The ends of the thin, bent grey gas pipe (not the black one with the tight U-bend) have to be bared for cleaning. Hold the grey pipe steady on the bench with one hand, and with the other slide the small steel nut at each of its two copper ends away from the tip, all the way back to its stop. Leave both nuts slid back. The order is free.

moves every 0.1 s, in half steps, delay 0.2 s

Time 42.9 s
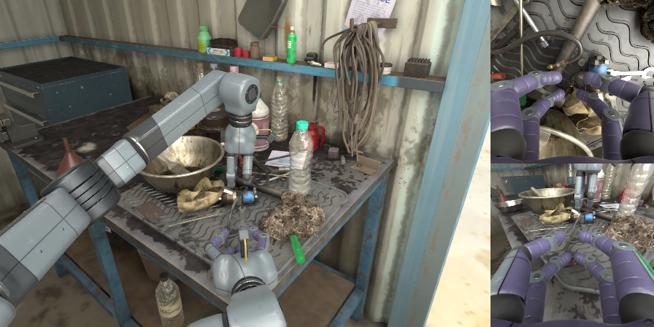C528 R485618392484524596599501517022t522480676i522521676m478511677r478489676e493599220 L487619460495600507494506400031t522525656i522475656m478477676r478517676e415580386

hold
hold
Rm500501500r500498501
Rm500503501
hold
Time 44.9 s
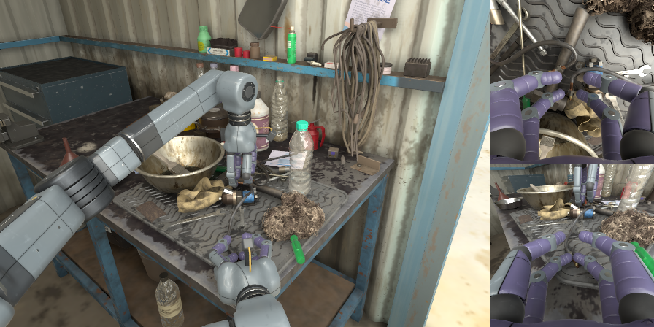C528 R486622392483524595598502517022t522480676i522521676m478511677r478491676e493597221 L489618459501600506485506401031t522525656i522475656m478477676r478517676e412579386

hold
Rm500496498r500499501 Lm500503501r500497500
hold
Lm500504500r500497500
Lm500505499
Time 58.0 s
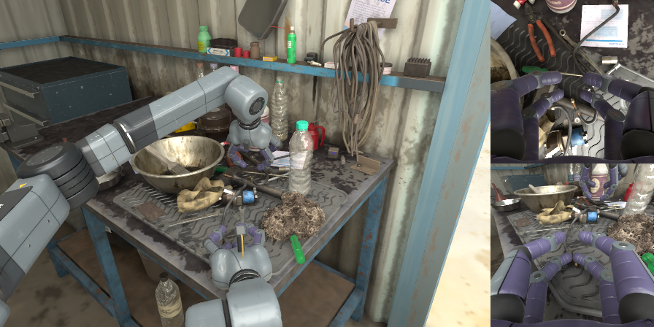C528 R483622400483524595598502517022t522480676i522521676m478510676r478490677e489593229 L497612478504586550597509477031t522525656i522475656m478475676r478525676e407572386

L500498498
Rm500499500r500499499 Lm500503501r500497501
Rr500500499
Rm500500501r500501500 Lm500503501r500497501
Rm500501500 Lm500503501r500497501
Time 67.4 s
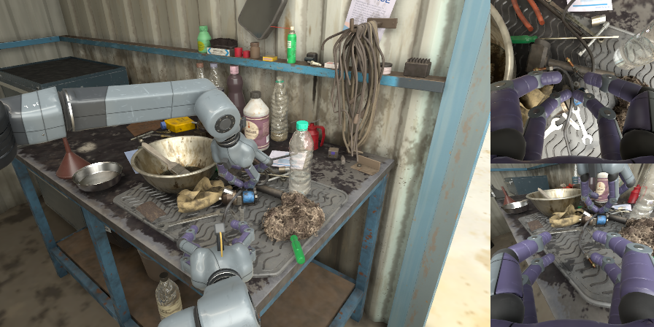C528 R474619397483524595598502518070t522455676i522545676m478545676r478456676e487607225 L491615455519586547593500463031t522525656i522475656m478491676r478509676e384544377

hold
hold
Lr500500501
hold
hold
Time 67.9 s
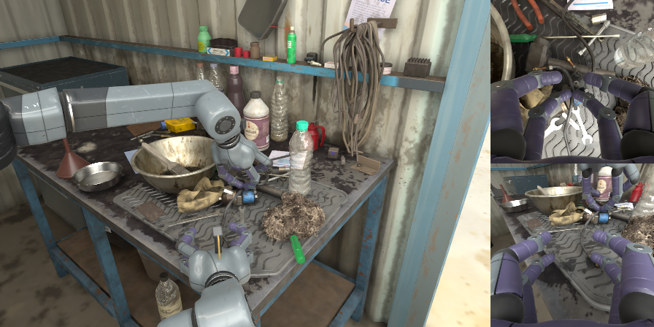C528 R473620398483524595598502517070t522455676i522545676m478545676r478456676e487607226 L491615455519586546593500463031t522525656i522475656m478490676r478510676e384545377

R500502500
R500504500 Lr500500499
R498504502
R496500504
R496498504
R496498502e500492504
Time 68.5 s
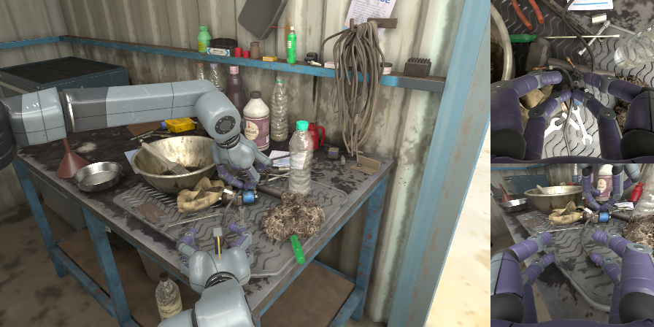C528 R473621398483524595598502517070t522455676i522545676m478545676r478456676e486608227 L491615455519587546593500463031t522525656i522475656m478490676r478510676e384545377

Re502492502
hold
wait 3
R498500500
R498500502
R498500502e500494504
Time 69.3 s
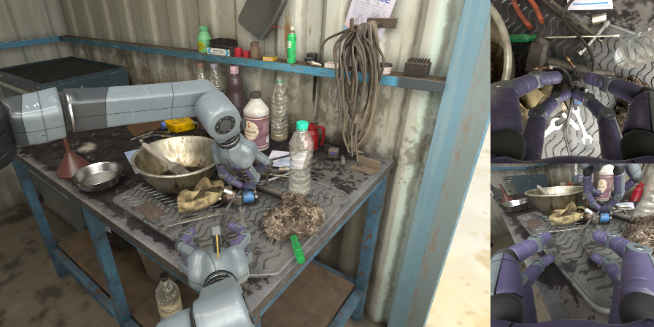C528 R472621399483524595598502517070t522455676i522545676m478545676r478456676e486607227 L491615455519587546593500463031t522525656i522475656m478490676r478510675e384544377

Re504488502
hold
R500500500
hold
hold
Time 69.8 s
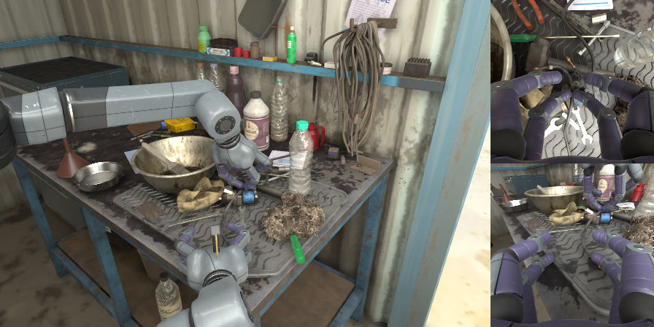C528 R472621399483524595598502517070t522455676i522545676m478545676r478456676e486605228 L491615455519586546593500463031t522525656i522475656m478490676r478510675e384544377

R500498498
hold
R502498496
R504496496
hold
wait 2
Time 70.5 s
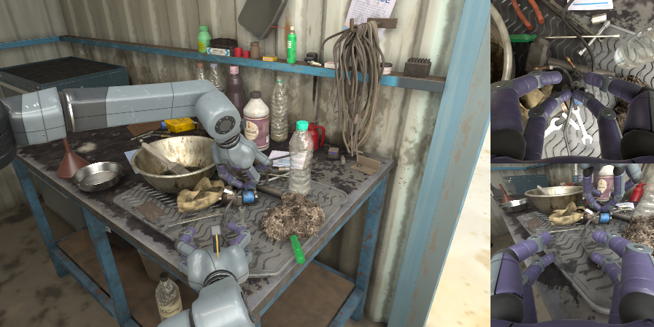C528 R472620398483524595598502517070t522455676i522545676m478545676r478456676e487605227 L491615455519587546593500463031t522525656i522475656m478490676r478510675e384544377

L500498500
L500496500
L500494500
L500490502
L505482508500494496500
L509476513497484492500
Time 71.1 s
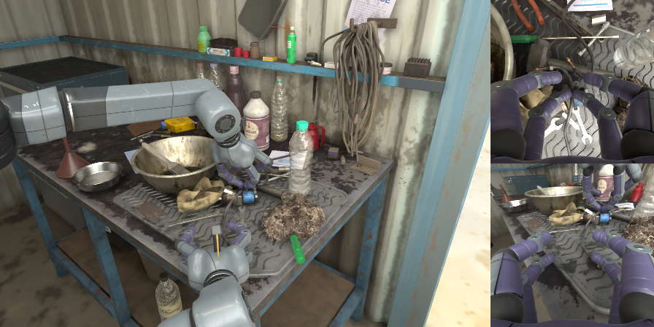C528 R472620398483524595598502517070t522455676i522545676m478545676r478456676e487605227 L491614456519586547593500463031t522525656i522475656m478490676r478510675e384544377

L516482519497476488500
L524494522497472486500
L524502524497470486500
L524508522499470486500
L515512515499478488500
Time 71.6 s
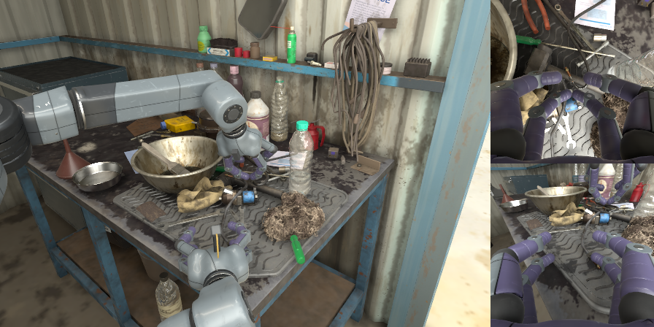C528 R472620399483524595598502517070t522455676i522545676m478545676r478456676e487605227 L496610461518586548598488485031t522525656i522475656m478490676r478510675e390548380

L509516507499488492500
L502510504
hold
hold
hold
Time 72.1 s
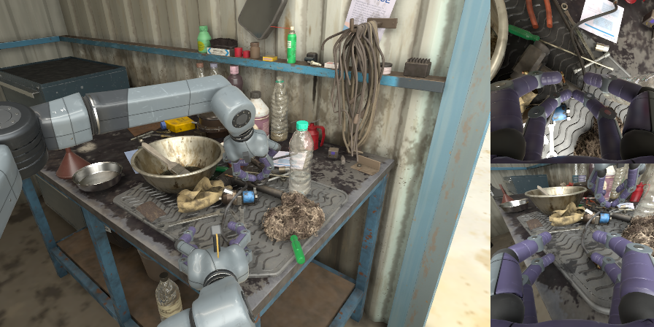C528 R472620399483524595598502517070t522455676i522545676m478545676r478456676e487605227 L498613464517585549598482496031t522525656i522475656m478490676r478510675e393550381

hold
L504504500
L506506499
L502506502
L499502506
L497500506
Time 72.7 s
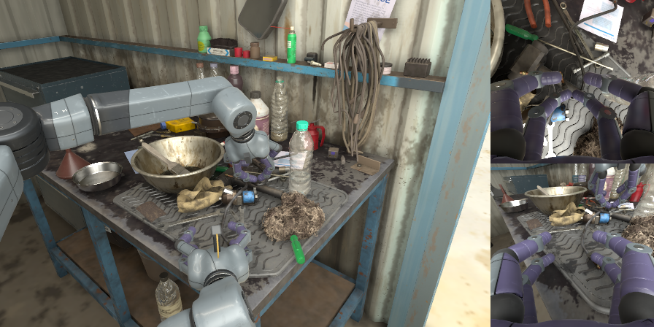C528 R472620399483524595598502517070t522455676i522545676m478545676r478456676e487605227 L499614464517585549598482496031t522525656i522475656m478491676r478510675e394551381

L497500508e500512504
L499500508e502510504
L499500508m500499500e502504502
Lm500498501
Lm500496502
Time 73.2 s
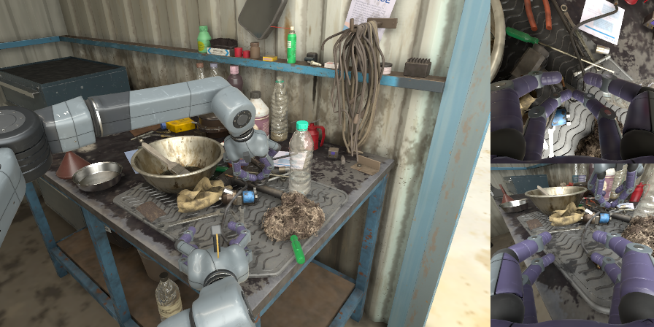C528 R472620398483524595598502517070t522455676i522545676m478545676r478456676e487605227 L498614466517586549598482496031t522525656i522475656m478492675r478510676e394552382

L500496500m500495502
L500492498m500494502
L500482498
L500472498m500499501
L500480500m500502499
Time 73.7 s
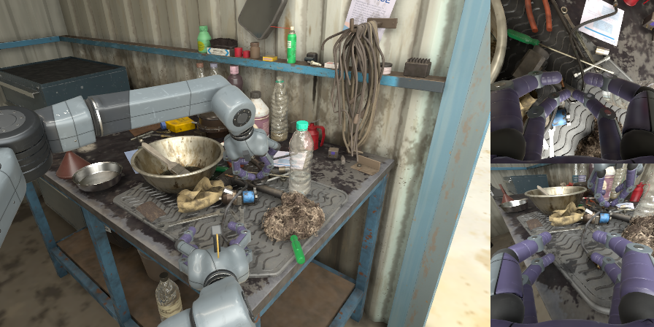C528 R472620399483524595598502517070t522455676i522545676m478545676r478456676e487605227 L498613466517585549598482496031t522525656i522475656m478487677r478510676e394552382

L500492500m500504499
hold
hold
L500502496501490508500
L497504494500480518500
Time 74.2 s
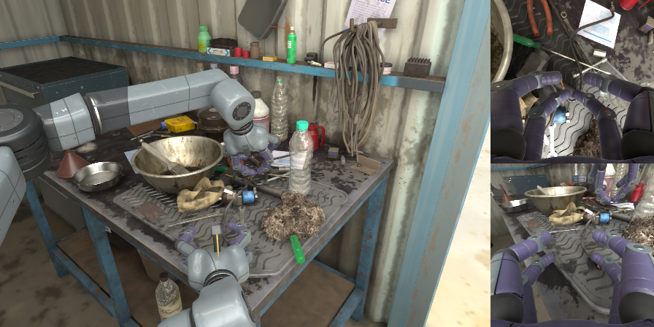C528 R472620399483524595598502517070t522455676i522545676m478545676r478456676e487605227 L498610466517585549598482496031t522525656i522475656m478490676r478510676e394552382

L497508494498478520500
L498508496497478516500e545544514
L498506496499482514500e537546511
L498504496501486512500
L496504498501488510500e526510502
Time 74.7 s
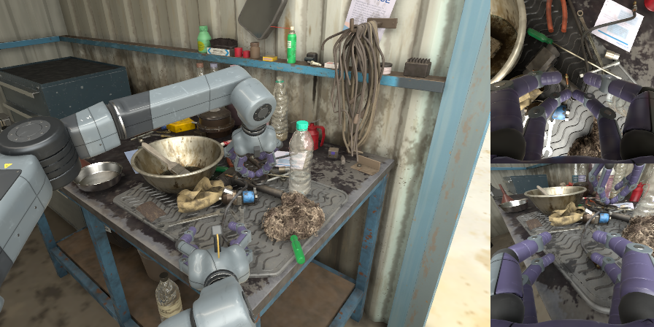C528 R472620399483524595598502517070t522455676i522545676m478545676r478456676e487605227 L497612465495587549599498515031t522525656i522475656m478490676r478510676e405561385

L494504499499490508500
L500504498499492506500
L504506496500494504500
L503512494
L502510496
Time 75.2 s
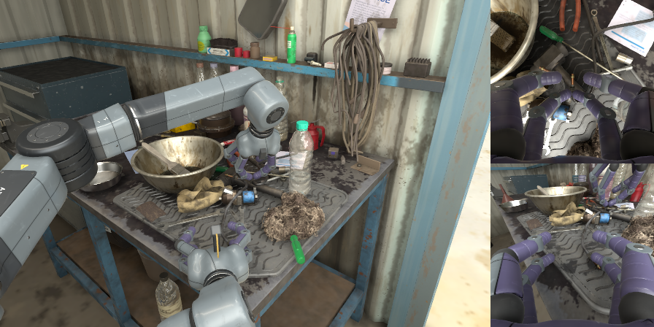C528 R472620399483524595598502517070t522455676i522545676m478545676r478456676e487605227 L495614465484587547597505524031t522525656i522475656m478490676r478510676e412558384

hold
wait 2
L500500500
L498502502
L498502504
L498500504
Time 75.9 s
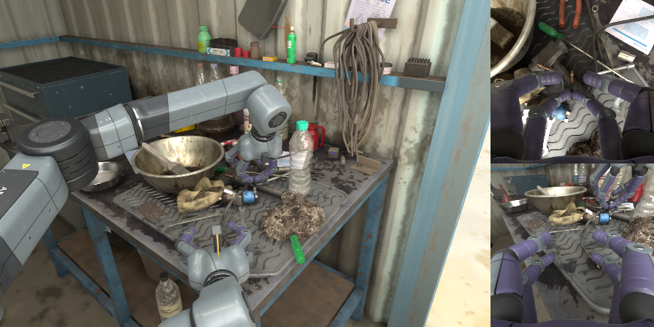C528 R472620398483524595598502517070t522455676i522545676m478545676r478456676e487605227 L496615464484587547597505524031t522525656i522475656m478490676r478510676e412559384

L499498506
L499498506
L497498506
L499498506
hold
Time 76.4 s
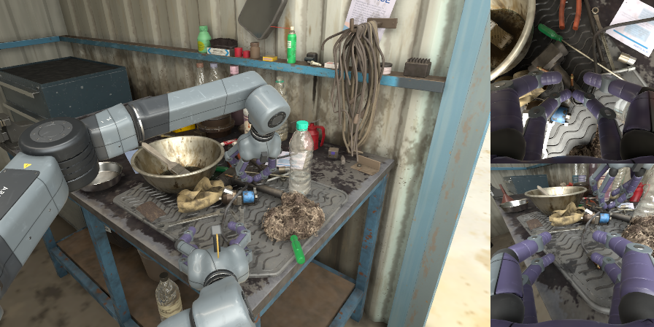C528 R472620398483524595598502517070t522455676i522545676m478545676r478456676e487605227 L495616466484587547597505524031t522525656i522475656m478490676r478510676e412559384

L500498500
hold
hold
L499498492
L503498486
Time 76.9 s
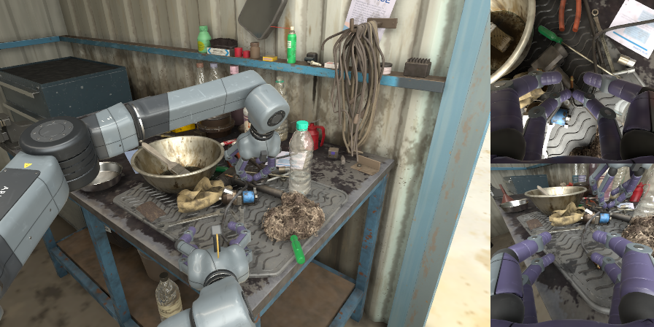C528 R472620398483524595598502517070t522455676i522545676m478545676r478456676e487605227 L495615467484587547597505524031t522525656i522475656m478490676r478510676e413558384

L503498486
L501500490
L502502496
L500504500
L500502502
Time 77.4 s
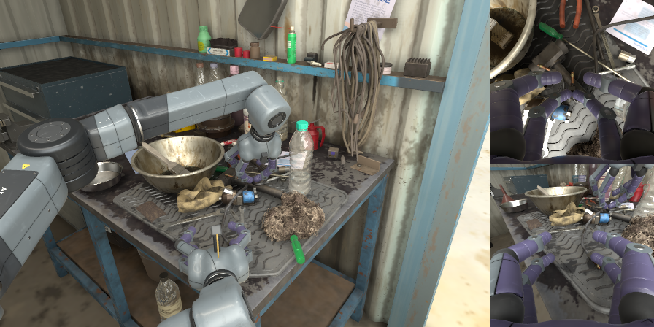C528 R472620398483524595598502517070t522455676i522545676m478545676r478456676e487605227 L495615464484587547597505524031t522525656i522475656m478490676r478510676e411559384

L498500504
L499498506
L499498506
L497498508
L497498508m500500499
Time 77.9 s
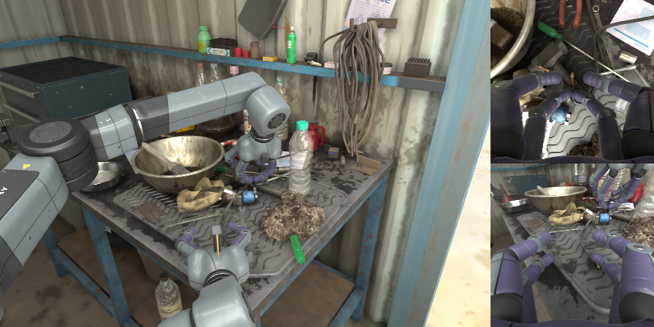C528 R472620398483524595598502517070t522455676i522545676m478545676r478456676e487605227 L495616465484587547597505524031t522525656i522475656m478490676r478510676e412559384

Lr500500501
Lr500499501
hold
hold
Lm500500501r500499500
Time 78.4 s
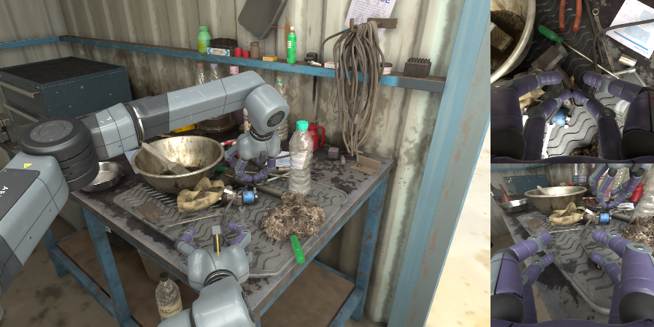C528 R472620399483524595598502517070t522455676i522545676m478545676r478456676e487605227 L495616467484587547597505524031t522525656i522475656m478490675r478510676e412559384

L500498500r500500499
L500488500
L500478504500500498500r500501499
L507474515495504490500r500501500
L514480527490506483500
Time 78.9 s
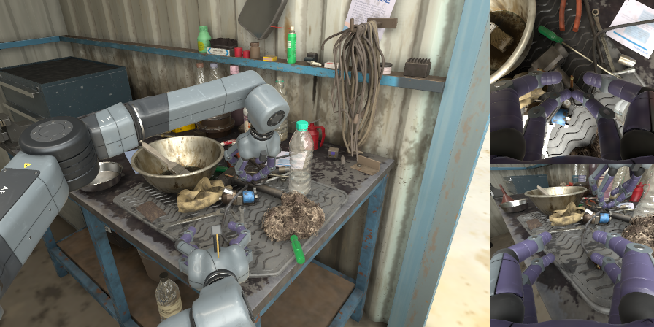C528 R472620399483524595598502517070t522455676i522545676m478545676r478456676e487605227 L495614467484587547597505524031t522525656i522475656m478490676r478509676e413558384

L520492538488506477500
L524502544490506475500
L524506540490506477500
L519508532492506481500
L514510523497504488500
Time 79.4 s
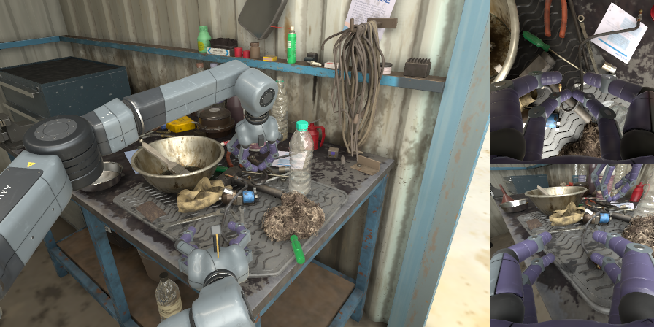C528 R472620399483524595598502517070t522455676i522545676m478545676r478456676e487605227 L501612476503592539598489519031t522525656i522475656m478490676r478510676e417558384

L511512513
hold
L502500500
hold
hold
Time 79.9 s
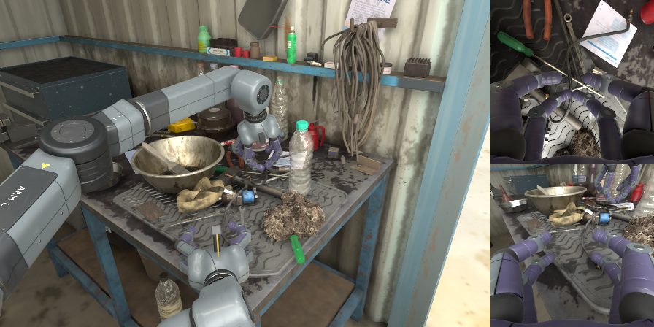C528 R473620399483524595598502517070t522455676i522545676m478545676r478456676e487605227 L504614480510593536597483517031t522525656i522475656m478490676r478510676e420558383

Lm500497500r500503500
hold
Lm500497500r500503500
Lm500497500r500503500
Lm500497500r500503500
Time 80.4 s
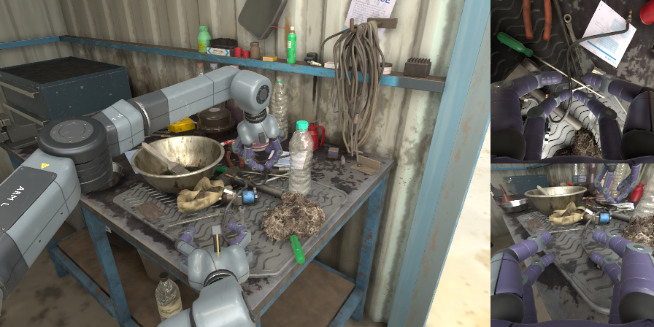C528 R472620399483524595598502517070t522455676i522545676m478545676r478456676e487605227 L504614480510593536597483517031t522525656i522475656m478487676r478513676e420558383

Lm500497500r500504500
Lm500497499r500504500
Lm500497499r500504500
Lm500496500r500505501
Lm500495500r500504500
hold
Lr500501500
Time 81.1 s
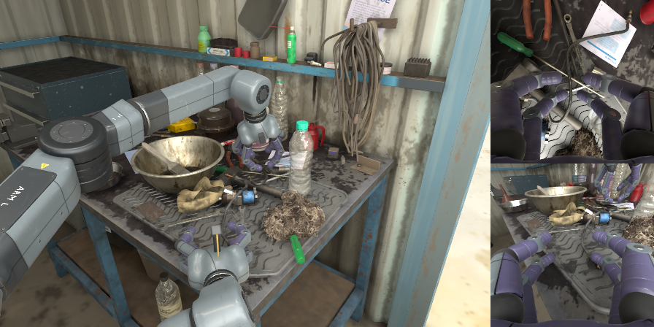C528 R472620399483524595598502517070t522455676i522545676m478545676r478456676e487605227 L504614480510593536597483517031t522525656i522475656m478482676r478519676e420558383

L500502500
L500510500
L500518498
L500522498
L500520500
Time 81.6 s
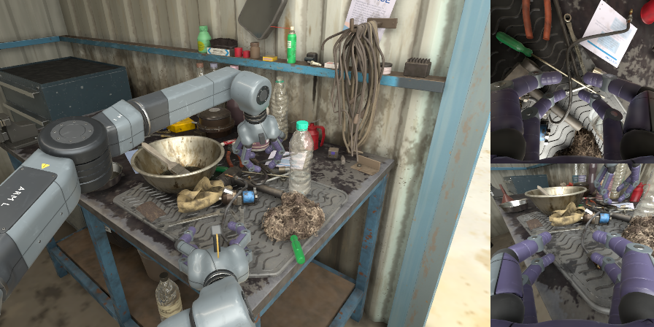C528 R472620398483524595598502517070t522455676i522545676m478545676r478456676e487605227 L504615480510593536597483517031t522525656i522475656m478479676r478521676e420559384

hold
hold
L500498498m500500501
hold
Lm500503501r500497501
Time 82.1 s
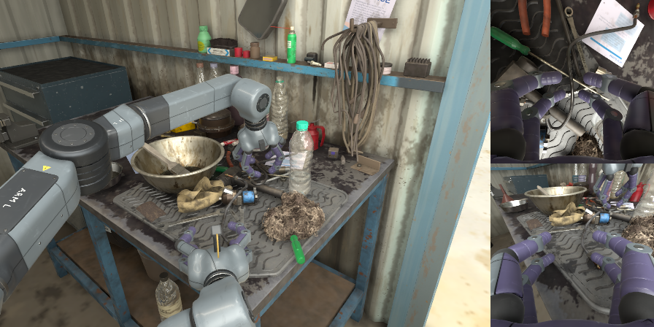C528 R472620399483524595598502517070t522455676i522545676m478545676r478456676e487605227 L504619480510593536597483517031t522525656i522475656m478479676r478521676e419560384

hold
Lm500503501r500497501
Lm500504500r500496500
Lm500505500r500495500
Lm500506499r500495499
Lr500495499
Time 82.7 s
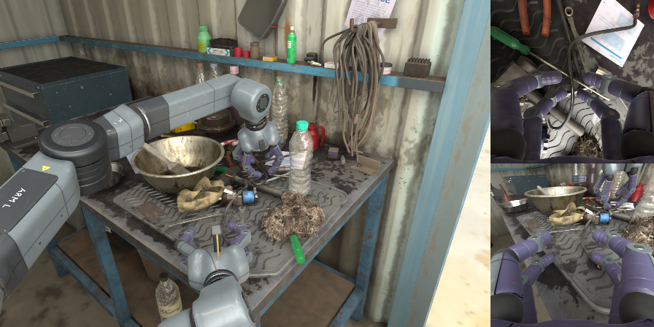C528 R472620398483524595598502517070t522455676i522545676m478545676r478456676e487605227 L504620480510593536597483517031t522525656i522475656m478483677r478517677e419560384

Lm500503499
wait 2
L500496500m500502499r500497499
Lm500503499
L500496500r500496498
L500496500m500504499
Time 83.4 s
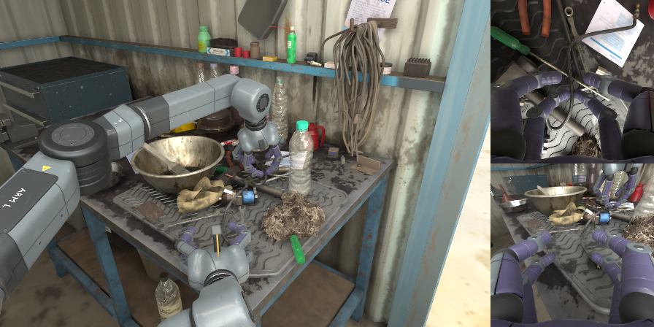C528 R472620399483524595598502517070t522455676i522545676m478545676r478456676e487605227 L504619480510593536597483517031t522525656i522475656m478488676r478512676e419560384

L502496502m500504499
L504496504
L504498504r500499500
L505500506r500500501
hold
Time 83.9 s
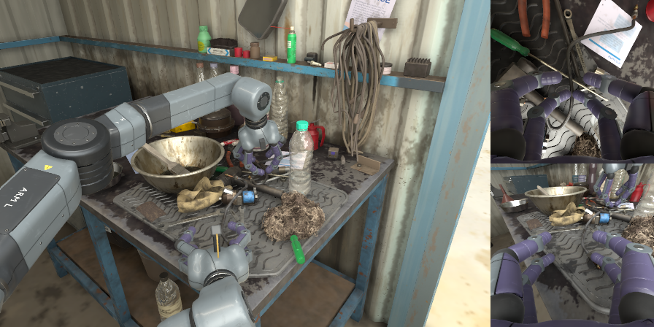C528 R472620398483524595598502517070t522455676i522545676m478545676r478456676e487605227 L504619481510593536597483517031t522525656i522475656m478489676r478511675e421559383

hold
Lm500498501r500500499
Lm500496501
Lm500495501r500499499
Lm500498500
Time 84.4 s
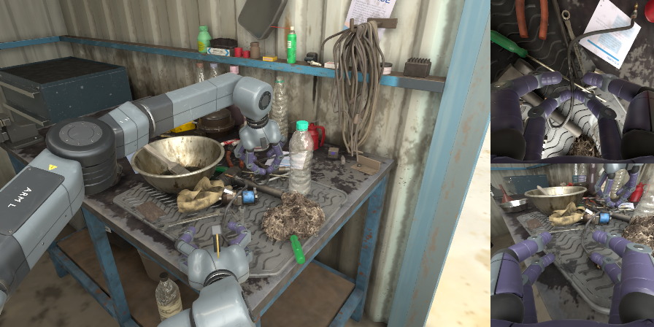C528 R472620398483524595598502517070t522455676i522545676m478545676r478456676e487605227 L505619481510593536597483517031t522525656i522475656m478489676r478512676e423559383

L500500498m500501500
L500500496r500498500
L499500494
L501500494r500498501
L501498494
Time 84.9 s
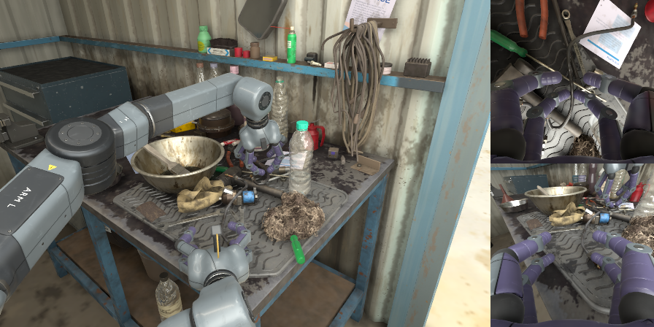C528 R472620398483524595598502517070t522455676i522545676m478545676r478456676e487605227 L505619481510593536597483517031t522525656i522475656m478488677r478512676e422559383

L501498494m500501499
L502498496r500500499
Lr500501499
Lm500502499r500502499
Lr500501500
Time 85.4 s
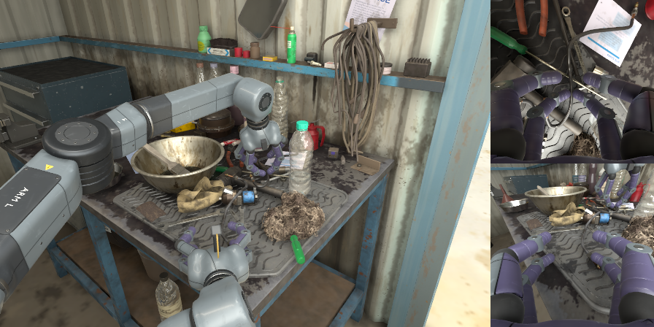C528 R472620399483524595598502517070t522455676i522545676m478545676r478456676e487605227 L505619480510593536597483517031t522525656i522475656m478488676r478510676e421559383

L500498498m500501500
hold
Lm500499500
hold
L500500500
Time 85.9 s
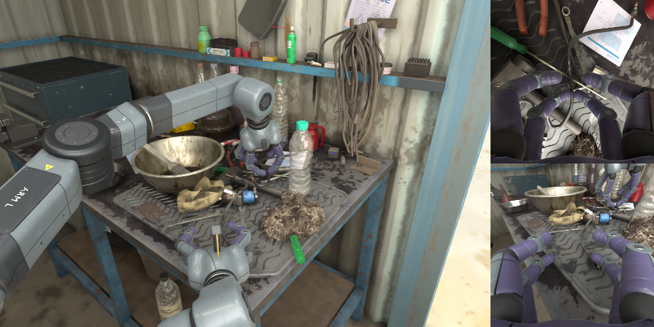C528 R472620399483524595598502517070t522455676i522545676m478545676r478456676e487605227 L505619480510593536597483517031t522525656i522475656m478489676r478512676e421559383

hold
L498498502
L498498504
L498498504
L498500504
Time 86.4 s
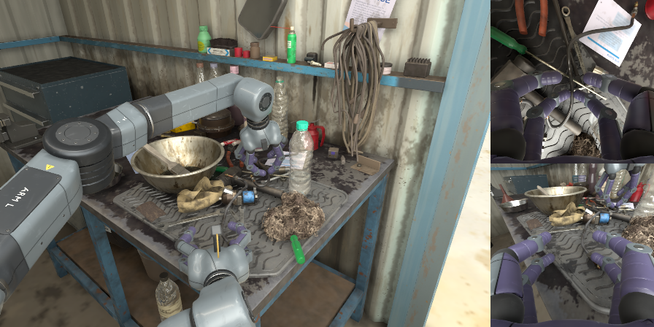C528 R472620398483524595598502517070t522455676i522545676m478545676r478456676e487605227 L505619480510593536597483517031t522525656i522475656m478488676r478512676e421559383

L501500506r500499500
L501498506
L498498504
L498500504
L498500502
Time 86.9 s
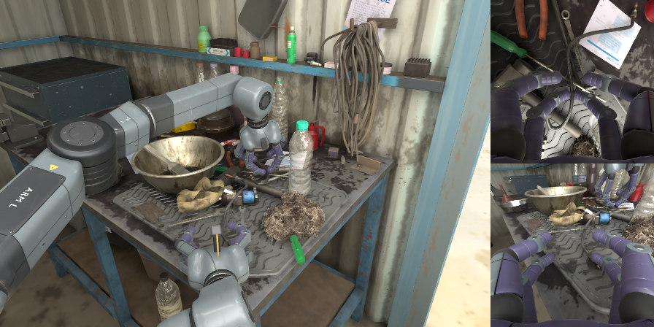C528 R472620399483524595598502517070t522455676i522545676m478545676r478456676e487605227 L505619482510593536597483517031t522525656i522475656m478488676r478512676e423559383

hold
hold
hold
L500500498
L500500496
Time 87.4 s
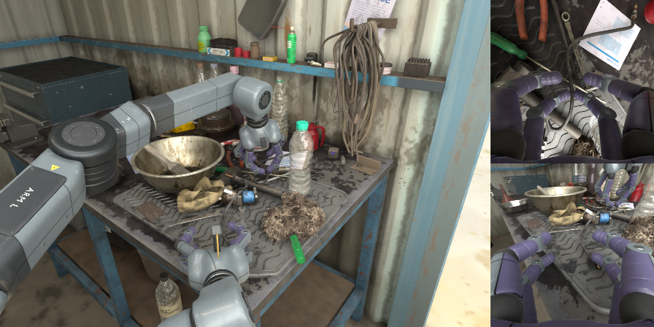C528 R472620398483524595598502517070t522455676i522545676m478545676r478456676e487605227 L505619482510593536597483517031t522525656i522475656m478488676r478512676e423559383

L500498496r500499499
L500498496
L502498496
hold
L500498498m500501501
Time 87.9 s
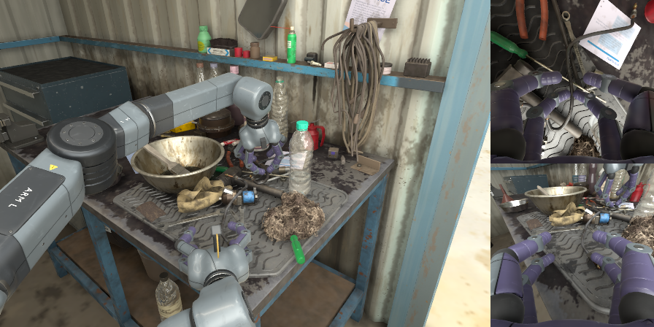C528 R472620399483524595598502517070t522455676i522545676m478545676r478456676e487605227 L505619482510593536597483517031t522525656i522475656m478488676r478512676e423559383

Lm500502501
Lm500503500r500500501
Lm500503499
Lm500503499
L500498498
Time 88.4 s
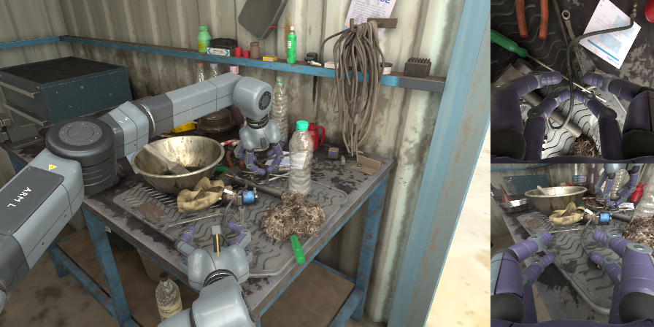C528 R472620398483524595598502517070t522455676i522545676m478545676r478456676e487605227 L505619481510593536597483517031t522525656i522475656m478489677r478512676e422559383

L502498496m500500499
L501498494m500498499r500498499
Lm500497499r500497498
Lm500497500r500498498
Lm500499501
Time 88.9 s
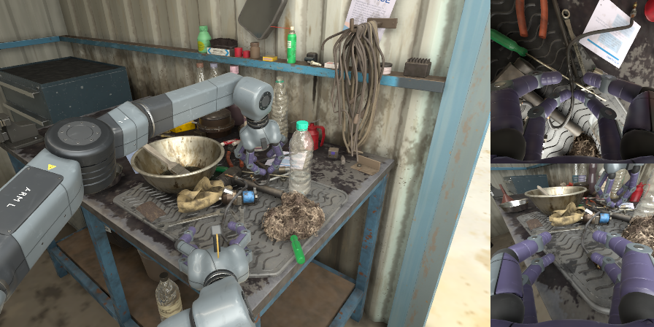C528 R472620398483524595598502517070t522455676i522545676m478545676r478456676e487605227 L505619481510593536597483517031t522525656i522475656m478489675r478512676e422559383

Lm500501501
Lr500501501
hold
L500500500m500502500
L500502500m500501500
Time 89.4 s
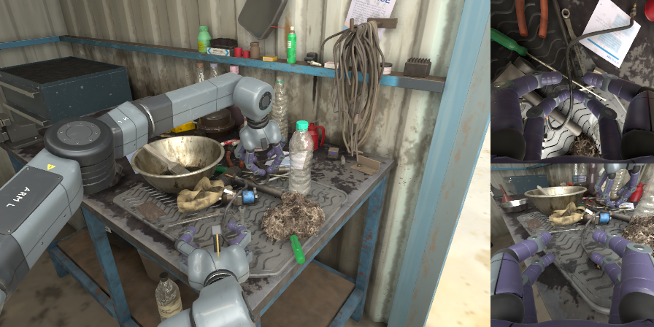C528 R472620399483524595598502517070t522455676i522545676m478545676r478456676e487605227 L505619481510593536597483517031t522525656i522475656m478488676r478511675e422559383

hold
L500500500
Lr500499500
L500498502
Lr500498500
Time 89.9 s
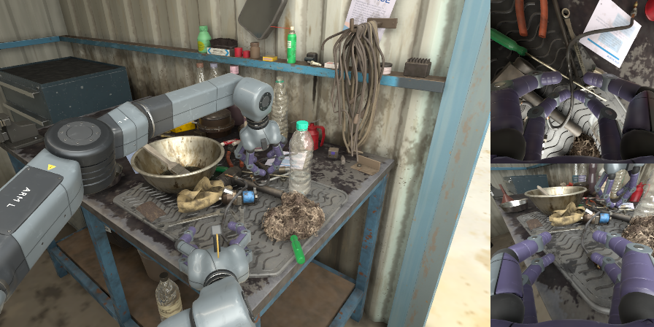C528 R472620398483524595598502517070t522455676i522545676m478545676r478456676e487605227 L505619481510593536597483517031t522525656i522475656m478489676r478512676e422559383

Lm500500499
Lr500498499
Lm500499499
Lr500499499
Lm500500501r500500499
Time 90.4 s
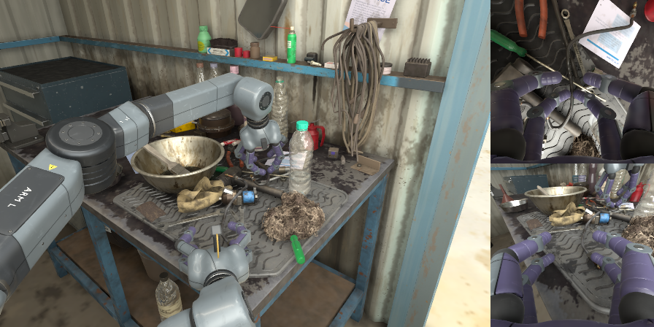C528 R472620398483524595598502517070t522455676i522545676m478545676r478456676e487605227 L505619481510593536597483517031t522525656i522475656m478488676r478511676e423559383

Lm500501501r500501500
Lr500502500
L502500498
L504500498r500501501
Lr500499501
